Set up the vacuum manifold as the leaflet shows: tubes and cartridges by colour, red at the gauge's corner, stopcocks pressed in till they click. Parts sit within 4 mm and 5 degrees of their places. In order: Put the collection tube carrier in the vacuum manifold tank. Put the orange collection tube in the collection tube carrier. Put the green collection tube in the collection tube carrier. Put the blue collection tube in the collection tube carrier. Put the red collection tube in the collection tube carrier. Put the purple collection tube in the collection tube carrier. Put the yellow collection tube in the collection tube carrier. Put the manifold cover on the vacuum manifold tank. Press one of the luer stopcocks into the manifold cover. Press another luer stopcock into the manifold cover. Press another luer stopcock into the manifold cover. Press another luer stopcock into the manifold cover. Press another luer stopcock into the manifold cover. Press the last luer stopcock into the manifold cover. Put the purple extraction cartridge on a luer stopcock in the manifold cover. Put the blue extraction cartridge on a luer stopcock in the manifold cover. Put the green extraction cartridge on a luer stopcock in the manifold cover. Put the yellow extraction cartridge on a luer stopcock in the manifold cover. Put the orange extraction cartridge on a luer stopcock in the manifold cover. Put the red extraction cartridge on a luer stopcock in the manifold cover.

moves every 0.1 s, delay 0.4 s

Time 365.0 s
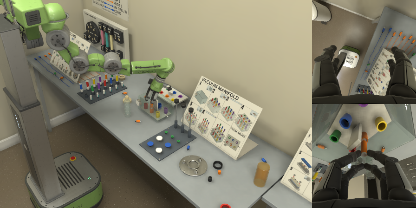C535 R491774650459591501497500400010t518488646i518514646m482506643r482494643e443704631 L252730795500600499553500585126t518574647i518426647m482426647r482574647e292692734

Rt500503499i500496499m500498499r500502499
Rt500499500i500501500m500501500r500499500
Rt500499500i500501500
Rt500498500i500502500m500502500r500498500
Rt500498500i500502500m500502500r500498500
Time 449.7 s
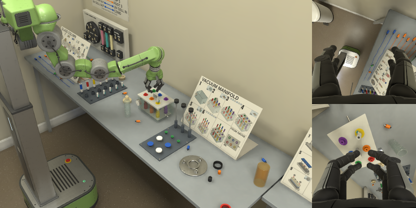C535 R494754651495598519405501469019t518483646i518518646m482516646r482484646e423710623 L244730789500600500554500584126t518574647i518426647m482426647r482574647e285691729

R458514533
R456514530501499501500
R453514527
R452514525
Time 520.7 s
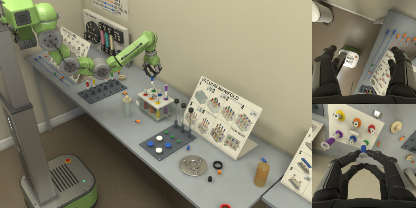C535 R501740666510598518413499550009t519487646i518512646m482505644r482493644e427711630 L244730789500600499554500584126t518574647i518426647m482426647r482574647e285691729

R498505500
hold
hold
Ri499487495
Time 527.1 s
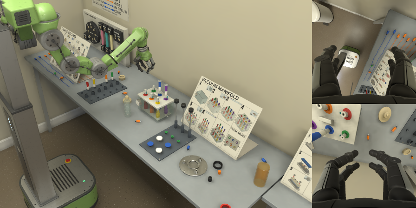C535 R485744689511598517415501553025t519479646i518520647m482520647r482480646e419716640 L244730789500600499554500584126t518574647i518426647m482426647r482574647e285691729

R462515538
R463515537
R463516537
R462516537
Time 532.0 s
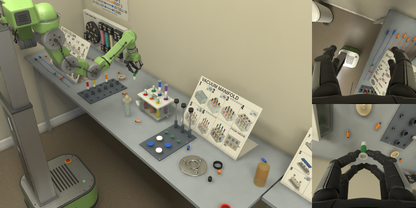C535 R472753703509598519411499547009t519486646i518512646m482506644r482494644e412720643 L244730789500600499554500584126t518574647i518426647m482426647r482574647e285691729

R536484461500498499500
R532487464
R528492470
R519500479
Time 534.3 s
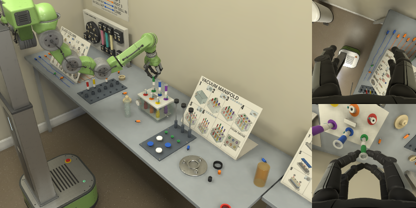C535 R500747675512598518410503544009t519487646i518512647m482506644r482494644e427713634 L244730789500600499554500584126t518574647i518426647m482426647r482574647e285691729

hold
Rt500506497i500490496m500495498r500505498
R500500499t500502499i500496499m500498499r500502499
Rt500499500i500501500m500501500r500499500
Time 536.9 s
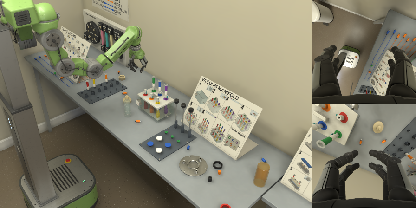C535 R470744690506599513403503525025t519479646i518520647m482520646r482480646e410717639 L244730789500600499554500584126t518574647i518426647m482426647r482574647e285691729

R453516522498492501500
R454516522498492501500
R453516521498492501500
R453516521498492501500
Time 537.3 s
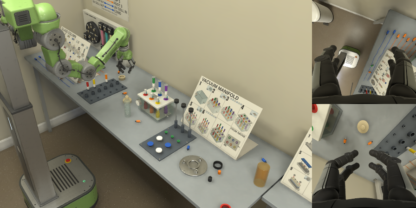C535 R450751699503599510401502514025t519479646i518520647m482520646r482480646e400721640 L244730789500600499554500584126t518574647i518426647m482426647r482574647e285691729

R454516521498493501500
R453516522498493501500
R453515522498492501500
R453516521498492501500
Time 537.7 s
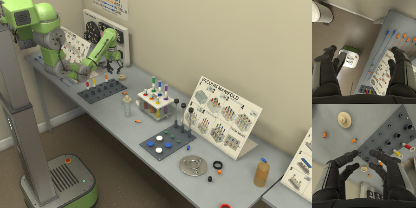C535 R430758709502600507400502502025t519479646i518520647m482520646r482480646e392725643 L244730789500600499554500584126t518574647i518426647m482426647r482574647e285691729

R455518521498492501500
R458523519498492500500
R471527513499494500500
R485531506500496501500
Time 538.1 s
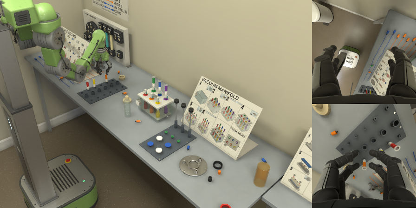C535 R410765718501600503400501491025t519479646i518520647m482520646r482480646e386726647 L244730789500600499554500584126t518574647i518426647m482426647r482574647e285691729

R495525501
R499516498
R501508498
hold
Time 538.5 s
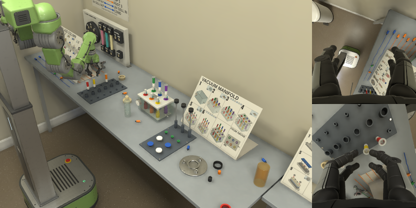C535 R396774725501600500402501482025t519479646i518520647m482520646r482480646e382727650 L244730789500600499554500584126t518574647i518426647m482426647r482574647e285691729

hold
hold
hold
R500499498
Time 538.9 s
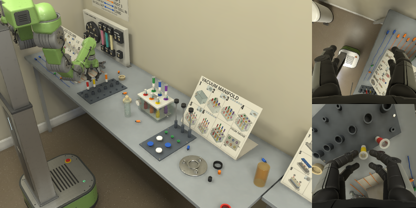C535 R394782725500600500402500480025t519479646i518520647m482520646r482480646e381729650 L245730789500600499554500584126t518574647i518426647m482426647r482574647e285691728

hold
hold
hold
Rt500504500i500494499m500496500r500504500
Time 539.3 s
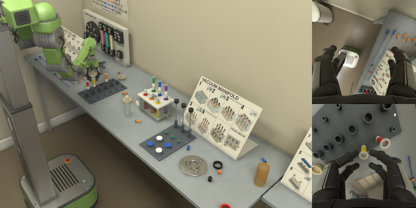C535 R394782726500600500402500480025t519479646i518520647m482520646r482480646e381729650 L244730789500600499554500584126t518574647i518426647m482426647r482574647e285691729

hold
R500499499t500504500m500496500
Rt500504500i500495500m500496500r500504500
Rt500504500i500496500m500496500r500504500
Rt500504500i500496500m500496500r500504500
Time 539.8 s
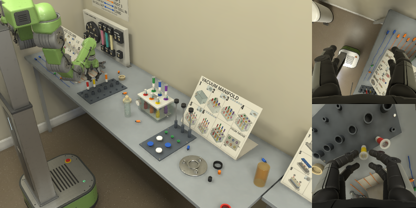C535 R394782725500600500402500480021t519481646i518518647m482519646r482481646e381729649 L244730789500600499554500584126t518574647i518426647m482426647r482574647e285691729

Rt500499500i500501500m500496500r500504500
Rt500501500i500499500m500499500r500502500e500494502
Rt500504498i500494497m500496498r500504498
Rt500508497i500488495m500492496r500508496
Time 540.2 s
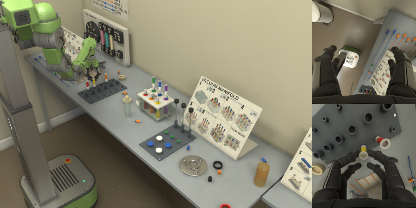C535 R394782725500600500402500480012t519485647i518514647m482514646r482486646e381729650 L244730789500600499554500584126t518574647i518426647m482426647r482574647e285691729

Rt500510496i500486494m500489495r500511495
hold
R500495499r500506498
R501486498
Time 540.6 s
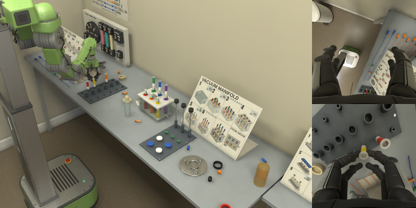C535 R394782725500600500402500480010t519486646i518513646m482509645r482491645e381728650 L244730789500600499554500584126t518574647i518426647m482426647r482574647e285691729

R510480491500499500500
R524479479500497500500
R535481471500495500500
R539483467499494500500
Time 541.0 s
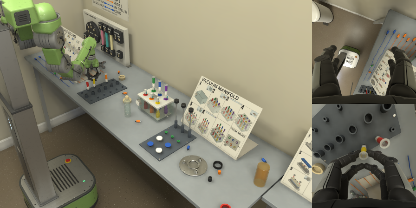C535 R394781725500600500402500480009t519487646i518512646m482506644r482494644e381728650 L244730789500600499554500584126t518574647i518426647m482426647r482574647e285691729

R540485467499494500500
R540487467499495499500
R540487467499495499500
R540487467499495500500
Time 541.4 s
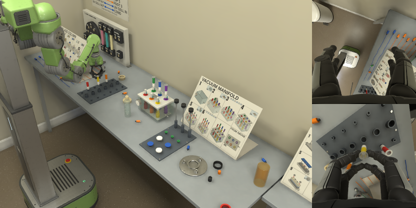C535 R407772715499600501403500474009t519487646i518512646m482506644r482494644e385728643 L244730789500600499554500584126t518574647i518426647m482426647r482574647e285691729

R541486467500494500500
R541486467500494499500
R540487467499495499500
R540487466499495500500
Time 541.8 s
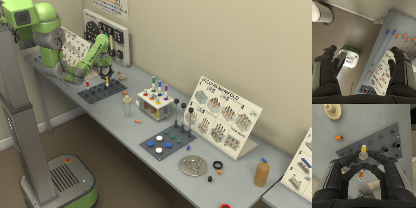C535 R422767704500600500405500468009t519487646i518512646m482506644r482494644e388727638 L244730789500600499554500584126t518574647i518426647m482426647r482574647e285691729

R540486467499495500500
R539486467500495499500
R540486467500494499500
R539487467499494499500
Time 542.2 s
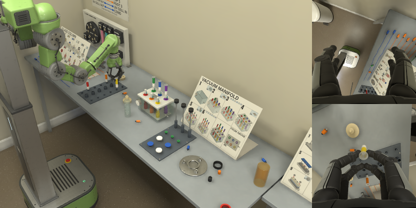C535 R442761689500600500409500459009t519487646i518512646m482506644r482494644e394722633 L244730789500600499554500584126t518574647i518426647m482426647r482574647e285691729

R540486467499495499500
R540486467500495500500
R540486467500495500500
R540486467500495499500
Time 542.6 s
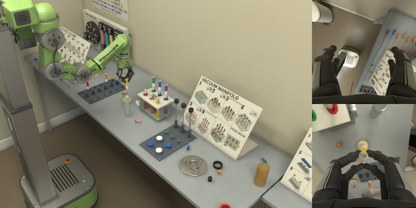C535 R459755676500600500412500452009t519487646i518512646m482506644r482494644e401717631 L244730789500600499554500584126t518574647i518426647m482426647r482574647e285691729

R539486467500495499500
R539486467500495499500
R539487466499494499500
R539488467499494499500
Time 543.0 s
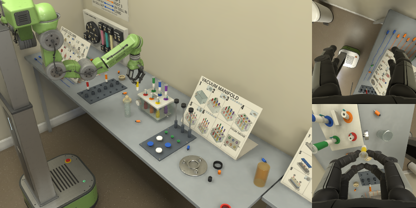C535 R476749662499600500416500446009t519487646i518512646m482506644r482494644e411710629 L244730789500600499554500584126t518574647i518426647m482426647r482574647e285691729

R536491470500494499500
R530496475500496499500
R519503483500498499500
R508509492
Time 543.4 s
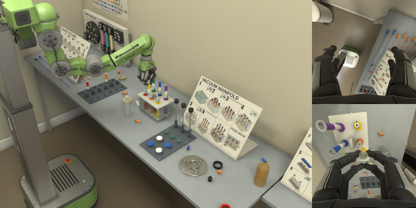C535 R491745650500600500420500440009t519487646i518512646m482506644r482494644e420705627 L244730789500600499554500584126t518574647i518426647m482426647r482574647e285691729

R501509497
R499504500
hold
hold
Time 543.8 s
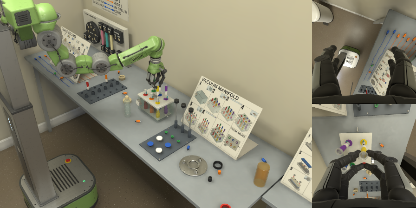C535 R502745642500600500423500436009t519487646i518512646m482506644r482494644e429701624 L245730789500600499554500584126t518574647i518426647m482426647r482574647e285691729

hold
hold
hold
hold
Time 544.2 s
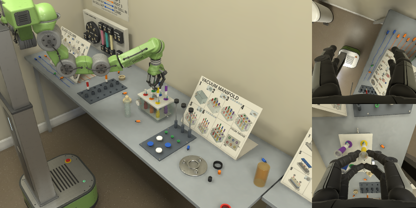C535 R502746642500600500423500436009t519487646i518512646m482506644r482494644e429702624 L244730789500600499554500584126t518574647i518426647m482426647r482574647e285691729

R499500499
R499501499
R500504499
R500506499
R500507499
R499507499
R499504499
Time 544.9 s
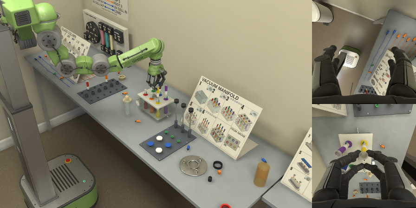C535 R502747642500600500423500436009t519487646i518512646m482506644r482494644e429703624 L244730789500600499554500584126t518574647i518426647m482426647r482574647e285691729

Re500492500
hold
hold
Rt500507497i500491497m500496498r500504498
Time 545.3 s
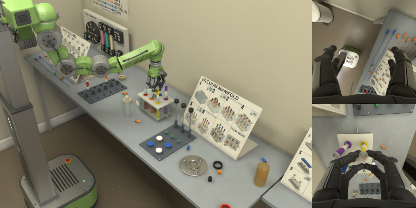C535 R502750642500600500423500436009t519487646i518512646m482506644r482494644e429704624 L244730789500600499554500584126t518574647i518426647m482426647r482574647e285691729

Rt500502499i500497499m500498499r500501499
Rt500499500i500501500m500501500r500499500
Rt500498500i500501500m500501500r500499500
Rt500498500i500502500m500502500r500498500
Rt500498500i500502500m500503500r500497500
Rt500495500i500505500m500507501r500492501
Rt500496500i500505500m500509502r500491502
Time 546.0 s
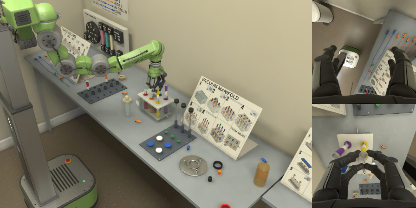C535 R502750642500600500423500436013t519485646i518514646m482508644r482492644e428703624 L244730789500600499554500584126t518574647i518426647m482426647r482574647e285691729

Rm500509502r500491502
Rt500499500i500503500
R500498499m500504501r500496501
R500490499m500503501
R498482501
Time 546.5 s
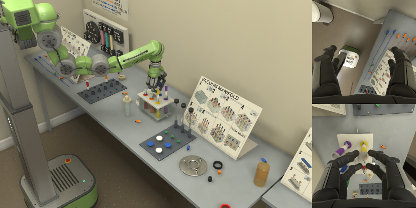C535 R502750642500600500423500436022t519481646i518518646m482514645r482485645e428703624 L244730789500600499554500584126t518574647i518426647m482426647r482574647e285691729

R488479510
R478482522
R470492532
R466503537500499501500
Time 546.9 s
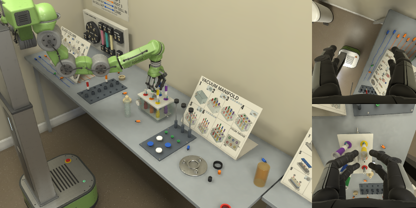C535 R502747642501600500423500436024t519480646i518520646m482520646r482481646e429701624 L244730789500600499554500584126t518574647i518426647m482426647r482574647e285691729

R464511538
R464513538
R465513538
R465512538
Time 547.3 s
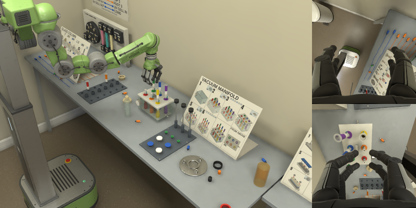C535 R494741651501600500423501436024t519480646i518520646m482520647r482480646e423701627 L244730789500600500554500584126t518574647i518426647m482426647r482574647e285691729

R464512538
R464512538e483509511
R464513538e483507511
R465513538e485507512
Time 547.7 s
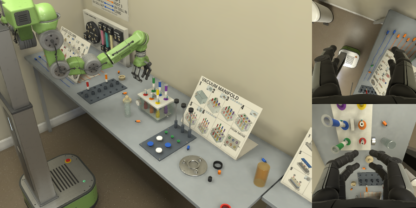C535 R479746667501600499424500435024t519480646i518520646m482520647r482480646e414706632 L244730789500600499554500584126t518574647i518426647m482426647r482574647e285691729

R465513538
R465512538
R465511538501499500500
R464512537
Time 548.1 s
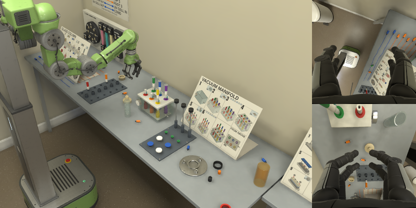C535 R462753686500600499424500435024t519480646i518520646m482520647r482480646e405711638 L244730789500600499554500584126t518574647i518426647m482426647r482574647e285692729

R464512537
R464512538
R465512538
R465512538
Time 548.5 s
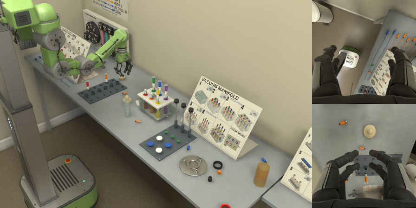C535 R446758702500600499424500435024t519480646i518520646m482520647r482480646e400714644 L244730789500600499554500584126t518574647i518426647m482426647r482574647e285692729

R465512538
R465513537
R465516537
R468519534
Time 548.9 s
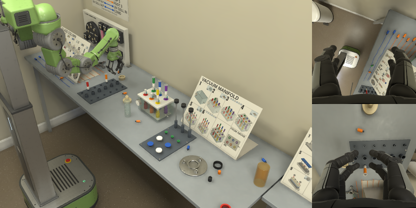C535 R431764719500600499424500435024t519480646i518520646m482520647r482480646e396715653 L244730789500600499554500584126t518574647i518426647m482426647r482574647e285692729

R477525524
R487529513
R495525505
R500516500
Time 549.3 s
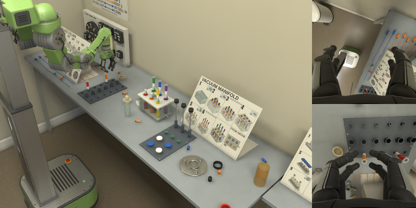C535 R416770735500600499424500434024t519480646i518520646m482520647r482480646e391714664 L244730789500600499554500584126t518574647i518426647m482426647r482574647e285692729

R501507498
R501502498
hold
hold
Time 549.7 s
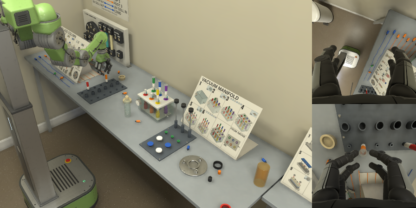C535 R411781741500600499424500435024t519480646i518520646m482520647r482480646e390714667 L244730789500600499554500584126t518574647i518426647m482426647r482574647e285692728

hold
hold
R500499498
hold
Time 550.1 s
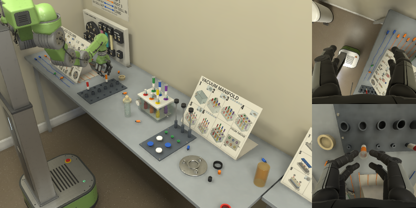C535 R411782741500600500424500434024t519480646i518520646m482520647r482480646e390715667 L244730789500600499554500584126t518574647i518426647m482426647r482574647e285692729

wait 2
Rt500504500i500496500m500495500r500504500
hold
Rt500504500i500496500m500495500r500504500
Rt500504500i500496500m500495500r500504500
Rt500504500i500496500m500495500r500504500
Rt500504500i500496500m500495500r500504500
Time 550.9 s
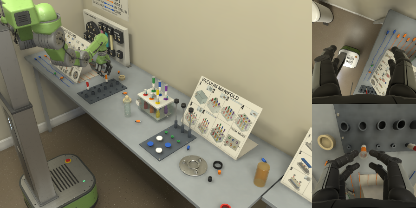C535 R411782741500600500424500434023t519481646i518520646m482520647r482481646e390715666 L244730789500600499554500584126t518574647i518426647m482426647r482574647e285692729

Rt500499500i500501500m500496500r500504500
Rt500502499i500497499m500497499r500502499
Rt500505498i500492497m500493497r500506498
Rt500509497i500487495m500489495r500510496
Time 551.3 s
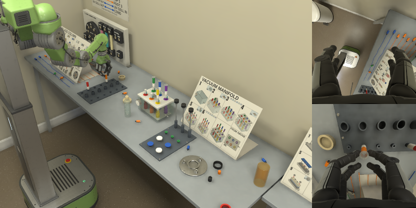C535 R411782741500600500424500434013t519486646i518515647m482513647r482486646e390715666 L244730789500600499554500584126t518574647i518426647m482426647r482574647e285691729

R501494498t500509497i500487495m500490495r500510496
R502485496t500509496i500486495m500492496r500508496
R510479488t500508497i500489496m500495497r500506497
R522477474t500507498i500490497m500496499r500504499
